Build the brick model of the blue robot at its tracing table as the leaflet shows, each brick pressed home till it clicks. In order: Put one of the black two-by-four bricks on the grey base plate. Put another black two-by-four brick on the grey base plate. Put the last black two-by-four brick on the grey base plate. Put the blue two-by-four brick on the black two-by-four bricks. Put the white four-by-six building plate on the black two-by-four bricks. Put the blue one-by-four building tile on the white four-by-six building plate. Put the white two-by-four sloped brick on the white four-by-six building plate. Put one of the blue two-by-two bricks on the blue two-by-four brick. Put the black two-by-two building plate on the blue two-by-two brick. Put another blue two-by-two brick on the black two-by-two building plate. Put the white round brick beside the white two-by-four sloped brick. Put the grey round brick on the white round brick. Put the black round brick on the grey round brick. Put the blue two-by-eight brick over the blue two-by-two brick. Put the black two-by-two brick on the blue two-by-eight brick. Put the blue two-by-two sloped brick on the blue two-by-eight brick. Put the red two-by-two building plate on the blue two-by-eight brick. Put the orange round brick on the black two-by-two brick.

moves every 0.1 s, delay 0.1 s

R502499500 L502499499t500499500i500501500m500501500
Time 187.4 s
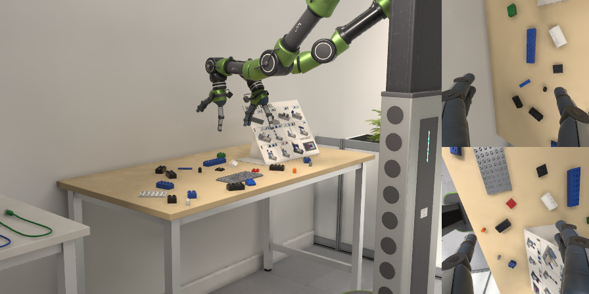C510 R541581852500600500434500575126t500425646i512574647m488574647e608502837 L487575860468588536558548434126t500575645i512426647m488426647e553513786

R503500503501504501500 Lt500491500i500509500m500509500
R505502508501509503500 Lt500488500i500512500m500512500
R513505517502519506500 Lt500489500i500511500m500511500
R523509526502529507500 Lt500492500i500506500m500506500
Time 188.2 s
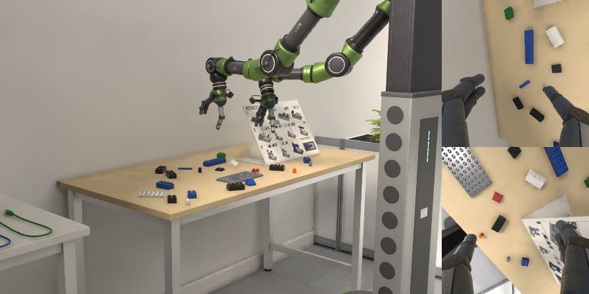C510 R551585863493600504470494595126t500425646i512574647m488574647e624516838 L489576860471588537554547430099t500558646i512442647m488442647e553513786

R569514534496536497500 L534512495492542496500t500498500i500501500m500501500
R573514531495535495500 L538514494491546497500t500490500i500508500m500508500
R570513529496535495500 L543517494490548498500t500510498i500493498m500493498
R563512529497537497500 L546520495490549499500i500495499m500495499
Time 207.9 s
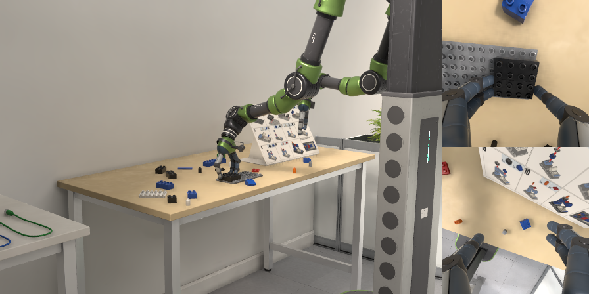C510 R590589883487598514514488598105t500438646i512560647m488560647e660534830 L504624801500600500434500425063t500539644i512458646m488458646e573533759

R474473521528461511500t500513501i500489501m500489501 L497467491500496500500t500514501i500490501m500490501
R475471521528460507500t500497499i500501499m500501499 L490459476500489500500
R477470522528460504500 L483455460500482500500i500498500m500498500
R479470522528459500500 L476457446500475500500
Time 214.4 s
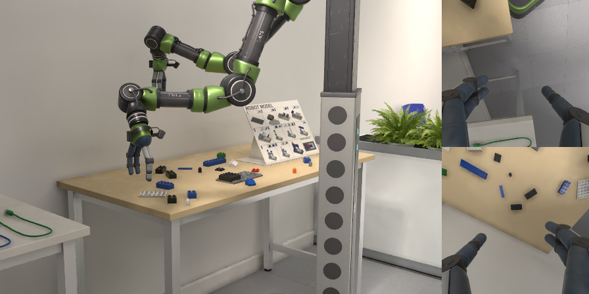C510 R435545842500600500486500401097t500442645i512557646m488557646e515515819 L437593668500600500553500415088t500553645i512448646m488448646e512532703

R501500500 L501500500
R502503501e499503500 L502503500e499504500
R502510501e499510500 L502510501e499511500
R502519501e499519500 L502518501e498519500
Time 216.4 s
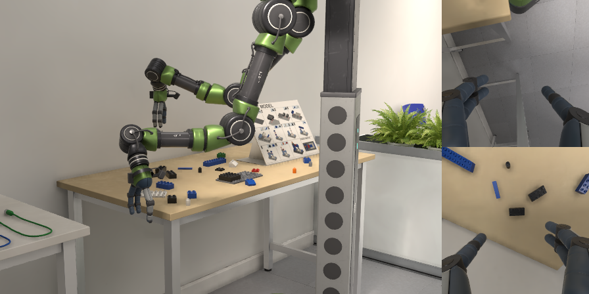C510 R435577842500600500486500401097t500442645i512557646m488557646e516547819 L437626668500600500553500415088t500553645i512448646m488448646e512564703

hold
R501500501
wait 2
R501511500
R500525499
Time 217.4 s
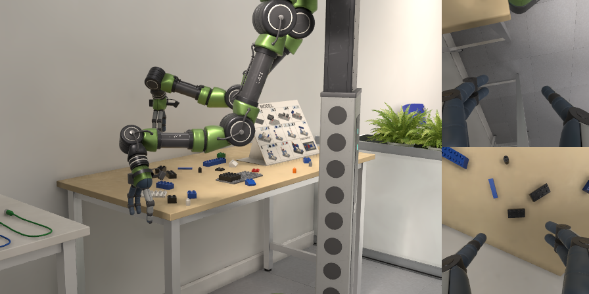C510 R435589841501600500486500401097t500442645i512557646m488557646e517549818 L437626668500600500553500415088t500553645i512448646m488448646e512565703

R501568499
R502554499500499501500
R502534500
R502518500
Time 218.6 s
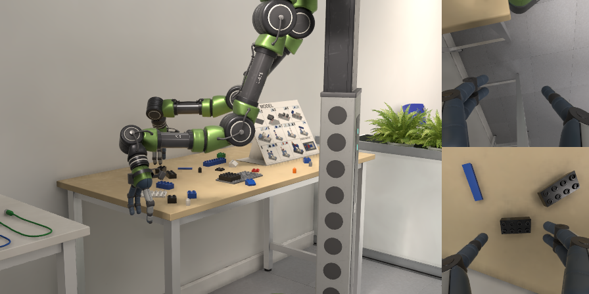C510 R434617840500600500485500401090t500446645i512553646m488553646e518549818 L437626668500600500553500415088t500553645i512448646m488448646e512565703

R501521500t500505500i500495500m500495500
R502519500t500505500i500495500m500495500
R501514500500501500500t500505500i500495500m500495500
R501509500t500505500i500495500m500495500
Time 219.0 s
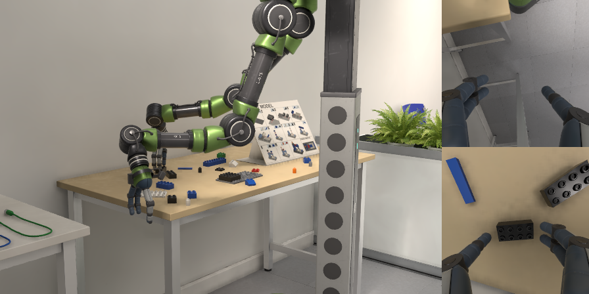C510 R434624840500600500481500402079t500451645i512548646m488548646e516547818 L437626668500600500553500415088t500553645i512448646m488448646e512565703

Rt500505500i500495500m500495500
R501502501t500505500i500495500m500495500
Rt500505500i500495500m500495500
Rt500505500i500495500m500495500
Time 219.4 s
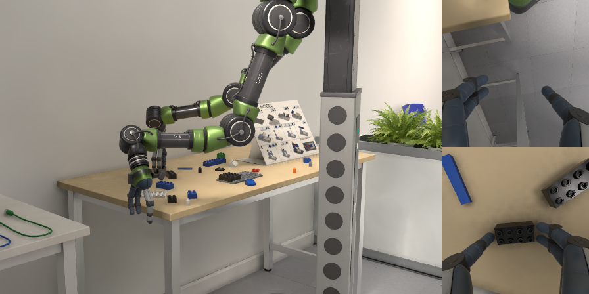C510 R434625840500600500481500402068t500457645i512542646m488542646e514546818 L437626668500600500553500415088t500553645i512448646m488448646e512565703

Rt500505500i500495500m500495500
Rt500505500i500495500m500495500
Rt500501500i500499500m500499500
Rt500512498i500492499m500492499
Rt500523494i500483497m500483497
Rt500532491i500475495m500475495
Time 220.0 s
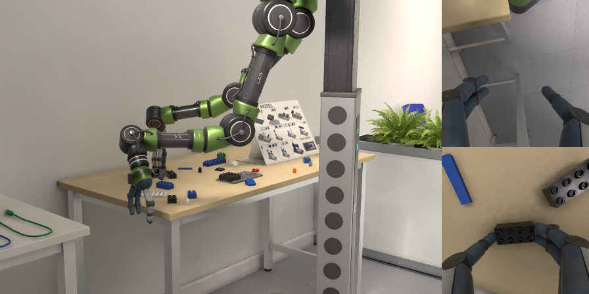C510 R434626840500600500481500402060t500461645i512538646m488538646e514546818 L437626668500600500553500415088t500553645i512448646m488448646e512565703

Rt500530491
Rt500530491i500473494m500473494
hold
hold
R502499500
R502498500
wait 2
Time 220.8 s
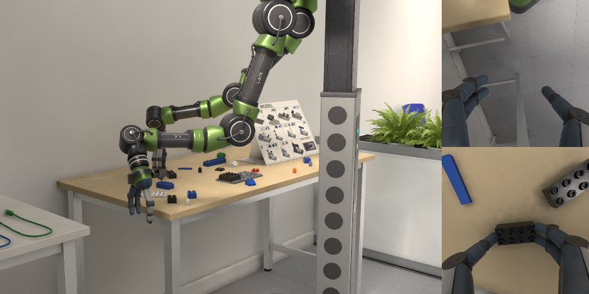C510 R434625840500600500481500402057t500464645i512538646m488538646e515546818 L437626668500600500553500415088t500553645i512448646m488448646e512565703

hold
hold
R506489499500499500500
R512478497500498500500
R528471493500492500500
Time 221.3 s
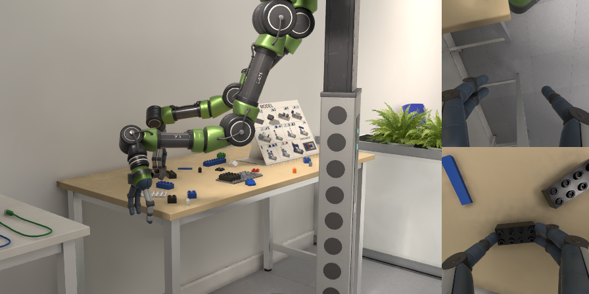C510 R434625840500600500481500402057t500464645i512538646m488538646e515547818 L437626668500600500553500415088t500553645i512448646m488448646e512565703

R544470488500487500500
R561475484500481500500
R571479481500477500500
R577485479500475500500
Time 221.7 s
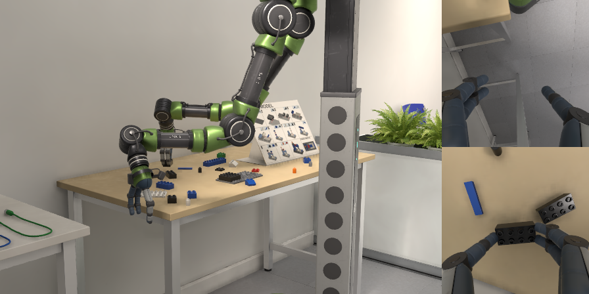C510 R444616837500600500492500400057t500464645i512538646m488538646e530557816 L437626668500600500553500415088t500553645i512448646m488448646e512565703

R580488478500474500500 L501499501
R583491477499474499500
R584493477499474499500
R585495477499473499500
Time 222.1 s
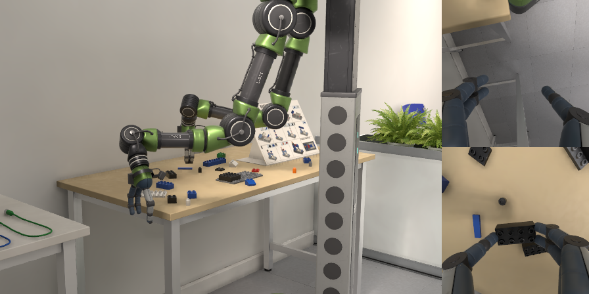C510 R468612830499600500518500402057t500464645i512538646m488538646e557568814 L437626668500600500553500415088t500553645i512448646m488448646e512565703

R585497477500472500500
R585500477500471500500
R583503477500470499500
R580509478499469499500
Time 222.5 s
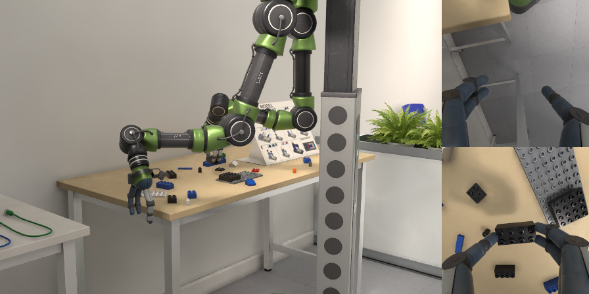C510 R496612821500600500549500413057t500464645i512538646m488538646e594568817 L437626668500600500553500415088t500553645i512448646m488448646e512565703

R573516479499471499500
R558524485499477500500
R539527490499485500500
R522522495
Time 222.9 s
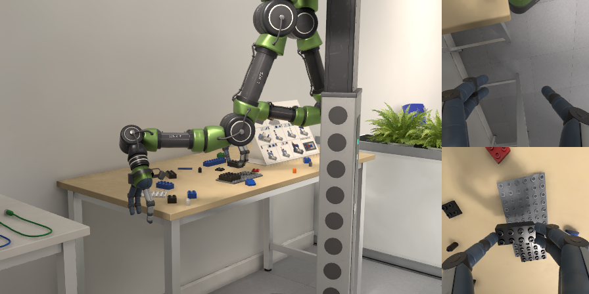C510 R516615816501600500570500429057t500464644i512538646m488538646e612563823 L437626668500600500553500415088t500553645i512448646m488448646e512565703

hold
hold
hold
hold
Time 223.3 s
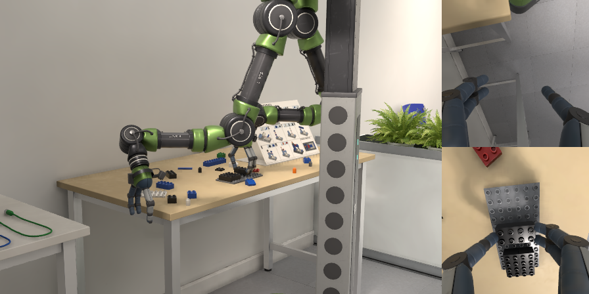C510 R521621814501600499575499434057t500464644i512538646m488538646e617560825 L437626668500600500553500415088t500553645i512448646m488448646e512565703

hold
R500501500500500499500
R499502499500499498500
R499504499
R500504499
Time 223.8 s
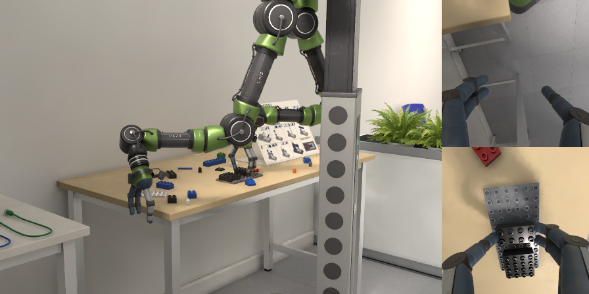C510 R521622814502600499575498434057t500464644i512538646m488538646e616561825 L437626668500600500553500415088t500553645i512448646m488448646e512565703

R500504500
R501504500
R501506500
R501508500499500499500
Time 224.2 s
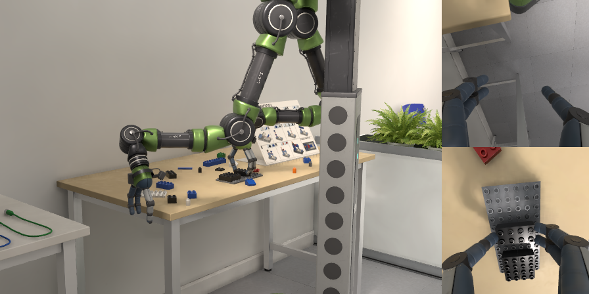C510 R521623814502600499576498434057t500464645i512538646m488538646e616561825 L437626668500600500553500415088t500553645i512448646m488448646e512565703

R501510501
R501513501498500498500
R501516501498500498500
R501518501498500497500
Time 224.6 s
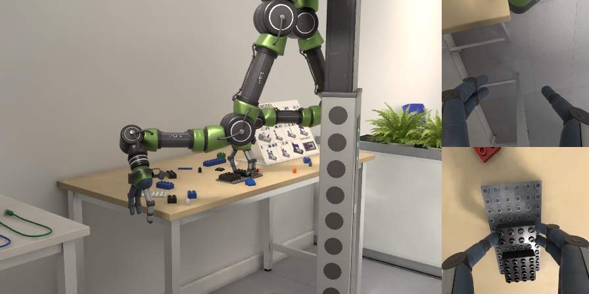C510 R520624814503600498575497434057t500464644i512538646m488538646e615561824 L437626668500600500553500415088t500553645i512448646m488448646e512564703

R501516501
R502514500
R502508500501500500500
R503503499502500502500
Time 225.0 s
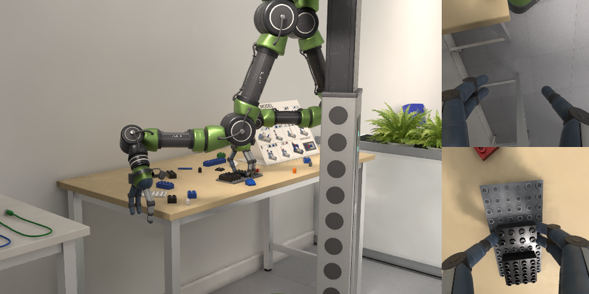C510 R520625814504600497575495435057t500465643i512539646m488539646e615561823 L437626668500600500553500415088t500553645i512448646m488448646e512564703

R503502500
R502502500
Ri500474495m500474495
hold
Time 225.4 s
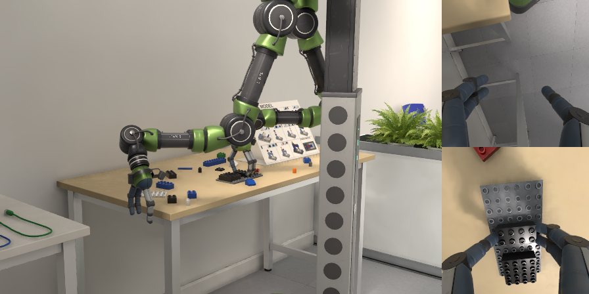C510 R520624814503600498576497435057t500465644i512539646m488539646e616561824 L437626668500600500553500415088t500553645i512448646m488448646e512565703

hold
R502501500t500515497i500486498m500486498
R502499500t500499500i500499500m500499500
R502498500t500499500i500501500m500501500
Rt500498500i500503500m500503500
R501493500t500498500i500504500m500504500
R500487500t500491500i500508500m500508500
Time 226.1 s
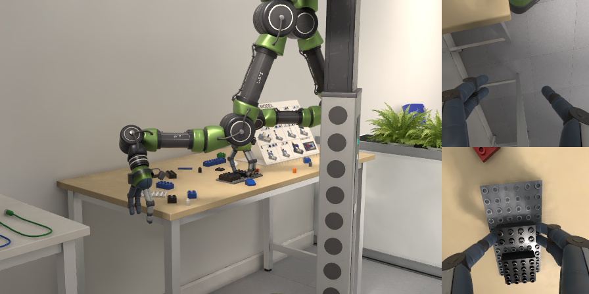C510 R521624814503600499576497435062t500461644i512541646m488541646e616561824 L437626668500600500553500415088t500553645i512448646m488448646e512565703

R495476500500501500500t500482501i500515500m500515500
R486468501500503500500t500482501
R464466501500507501500t500488501i500509500
R443469502501512501500m500504500
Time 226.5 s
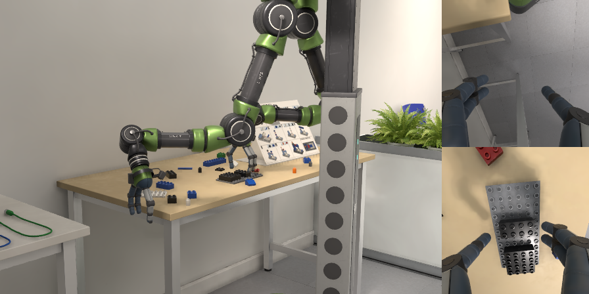C510 R519619814503600499575497434089t500447645i512553646m488553646e615561824 L437626668500600500553500415088t500553645i512448646m488448646e512565703

R426477502501516501500
R417484502501517500500
R413490502501517501500
R412493503501517501500
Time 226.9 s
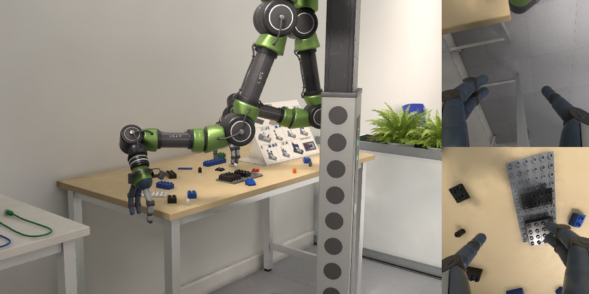C510 R500611815502600499565498424098t500442645i512556646m488557646e594568818 L437626668500600500553500415088t500553645i512448646m488448646e512565703

R412496503501516501500
R412499503501516501500
R414503503501516501500
R420506503501516502500
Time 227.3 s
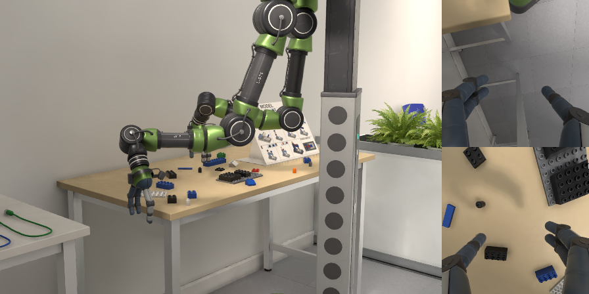C510 R472610816501600499551499414098t500442645i512556646m488557646e565569813 L437626668500600500553500415088t500553645i512448646m488448646e512565703

R436511503501513502500
R455515502
R475513501500504501500
R489508501
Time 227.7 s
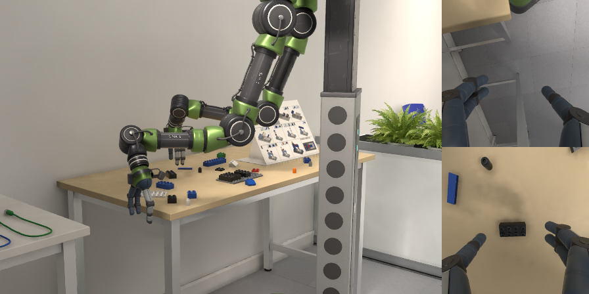C510 R450613817501600500538500407098t500442645i512556646m488557646e543563810 L437626668500600500553500415088t500553645i512448646m488448646e512565703

hold
hold
hold
hold
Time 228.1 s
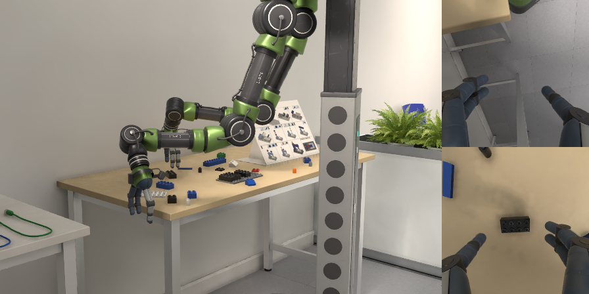C510 R447615817500600500536500407098t500442645i512556646m488557646e540562810 L437626668500600500553500415088t500553645i512448646m488448646e512565703

hold
R501505501500501500500t500505500i500495500m500495500
R501512501500502500500i500494500m500494500
R501519501500503500500t500505500
R501522501500503501500t500505500i500494500m500494500
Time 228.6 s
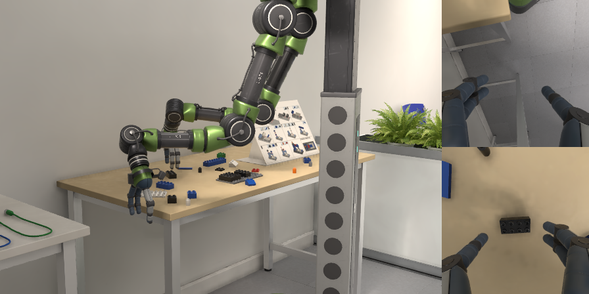C510 R447617817500600500535500406090t500446645i512552646m488553646e539562810 L437626668500600500553500415088t500553645i512448646m488448646e512565703

R501521500t500505500i500494500m500494500
R502519500t500505500i500494500m500494500
R502514500t500505500i500494500m500494500
R502510500t500505500i500494500m500494500
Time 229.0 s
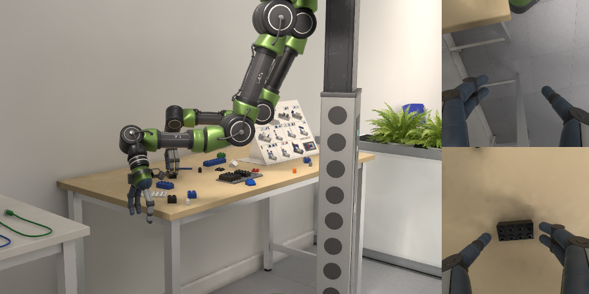C510 R447623817500600500533500406078t500451645i512546646m488546646e539562810 L437626668500600500553500415088t500553645i512448646m488448646e512565703

Rt500505500i500495500m500495500
Rt500505500i500495500m500495500
R501500501t500505500i500495500m500495500
Rt500505500i500495500m500495500
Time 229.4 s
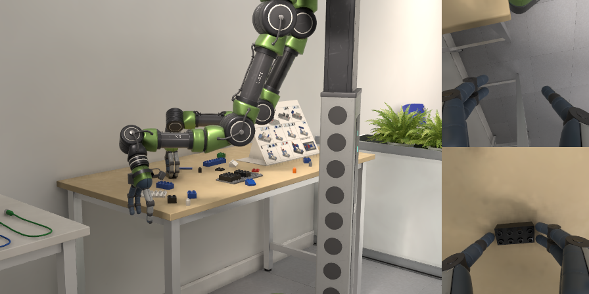C510 R447625817500600500533500406066t500457645i512540646m488541646e539562810 L437626668500600500553500415088t500553645i512448646m488448646e512565703

Rt500505500i500495500m500495500
Rt500501500i500499500m500495500
Rt500505500i500496500m500496500
Rt500518497i500487498m500488498
Rt500529493i500479496m500480496
Rt500532491i500476495m500476495
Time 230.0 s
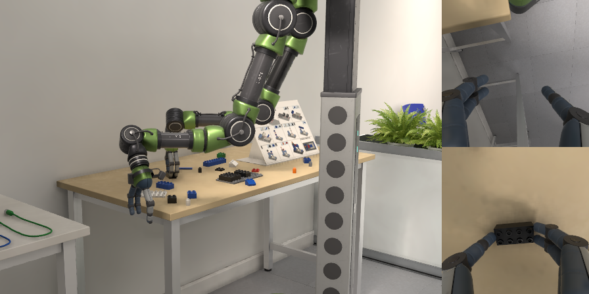C510 R447625817500600500533500406059t500460645i512537646m488537646e539562810 L437626668500600500553500415088t500553645i512448646m488448646e512565703

Rt500531491i500474494m500474494
hold
R502497500
R507487501
R516476502500498500500
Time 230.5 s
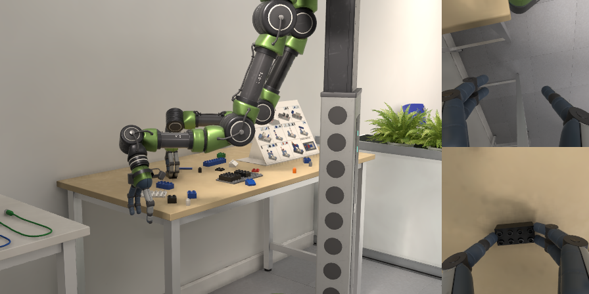C510 R447625817500600500533500406057t500462645i512537646m488537646e540562810 L437626668500600500553500415088t500553645i512448646m488448646e512565703

R535469505500493500500
R555469507500487500500
R572474509500483499500
R582480511500481499500
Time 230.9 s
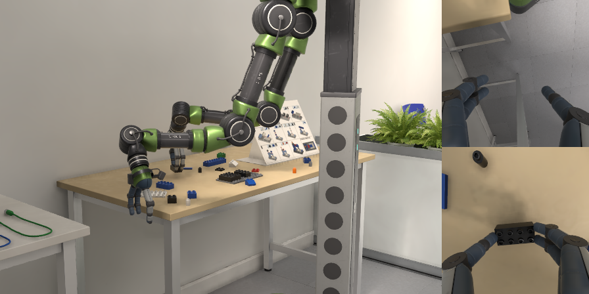C510 R458617818499600500540500408057t500462645i512537646m488537646e554567812 L437626668500600500553500415088t500553645i512448646m488448646e512565703

R587485511499481499500
R589489512499481499500
R591492512499482500500
R591495512500483500500
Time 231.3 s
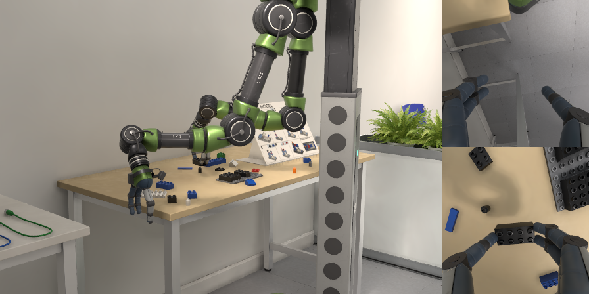C510 R480613820500600500556500417057t500462645i512537646m488537646e575570814 L437626668500600500553500415088t500553645i512448646m488448646e512565703

R591498512500484500500
R590501511500485499500
R588508511500487499500
R581516510500490499500
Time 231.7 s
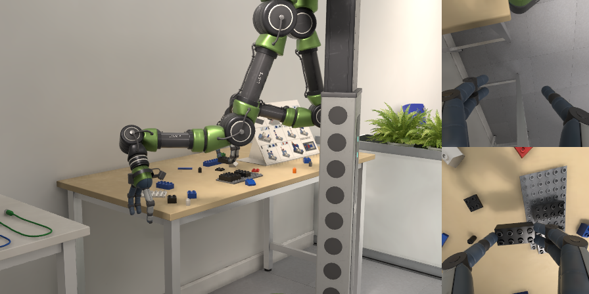C510 R508612824500600499570500428057t500462645i512537646m488537646e606565816 L437626668500600500553500415088t500553645i512448646m488448646e512565703

R563524507
R543528504
R524523502
hold
